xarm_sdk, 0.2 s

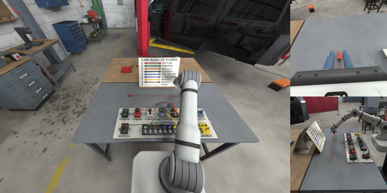R 709 -336 904, 0 -84 -54, -100 0 0, 24. Base. Head 0 46. Camera 4 150 1561, 70 0 -72, 0 -100 0
arm.set_servo_cartesian([708.5, -335.6, 904.1, 179.6, -57.0, -89.4])
arm.set_gripper_position(184)
base.move(0.0, 0.0, 0.0)
head.move(-0.1, 45.9)

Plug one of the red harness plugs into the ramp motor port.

arm.set_servo_cartesian([707.8, -336.6, 900.8, 179.5, -57.0, -89.3])
